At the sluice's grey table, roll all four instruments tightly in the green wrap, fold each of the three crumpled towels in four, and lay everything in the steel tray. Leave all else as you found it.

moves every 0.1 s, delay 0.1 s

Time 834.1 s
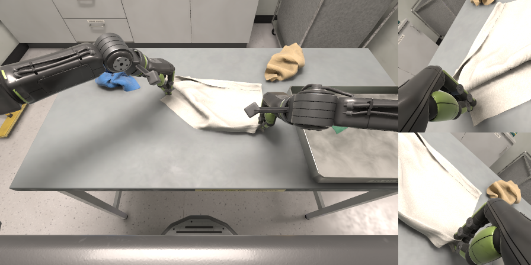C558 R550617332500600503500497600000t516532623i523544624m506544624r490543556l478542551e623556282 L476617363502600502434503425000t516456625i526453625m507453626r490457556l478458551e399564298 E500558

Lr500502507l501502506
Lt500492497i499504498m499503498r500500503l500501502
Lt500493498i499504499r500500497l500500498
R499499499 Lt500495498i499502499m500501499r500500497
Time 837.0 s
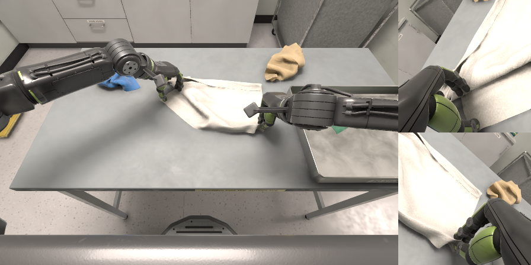C558 R549617332500600503500497600000t516532623i523544624m506544624r490543556l478542551e623556282 L478622366502600502434503425048t515484625i524422626m507422625r490459566l479461560e402566301 E500558

L500504499
L499502499
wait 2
Lt500489500i500511500m500510501
Lt500488500i500513500m500511501
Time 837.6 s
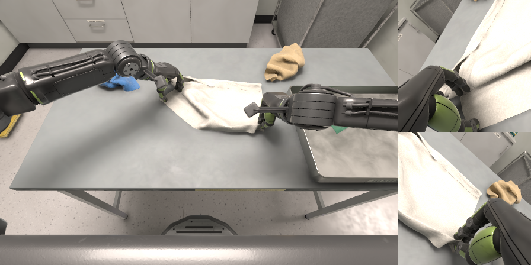C558 R549617332500600503500497600000t516532623i523544624m506544624r490543556l478542551e622556283 L478623367502600502434503425048t515485625i524422626m507422625r490459566l479461560e402566301 E500558

Lt500488499i500512499m500512500
Lt500490498i499505499m500505498r500500499l500500499
Lt501480494i499509497m499509496r500500497l500500498
Lt503473490i498513496m499512495l501500497
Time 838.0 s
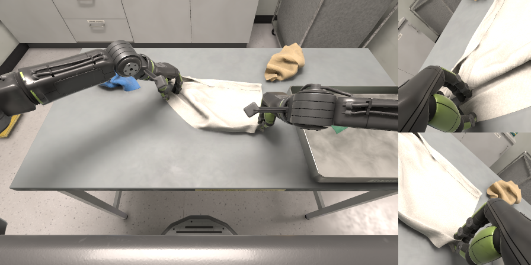C558 R549617332500600503500497600000t516532623i523544624m506544624r490543556l478542551e622556283 L478623367501600502434502425023t515473624i524435625m507434625r490459566l479461560e403566301 E500558

Lr500500497
Lt501490497m500506499r500500497l501500497
Lt500497500i500505500m500501501
Lt500501501i500503500m500499501r499500497l500500498
